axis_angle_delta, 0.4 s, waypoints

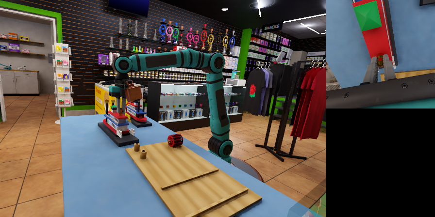R 768 -148 146, 1 0 -100, -100 0 -1, 13. Camera 1092 627 344, -59 -78 -21, -80 59 7

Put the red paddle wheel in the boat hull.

position: 0.0 0.0 0.4; rotation: 0.81 -0.59 0.03 0.3; gripper: 7.0
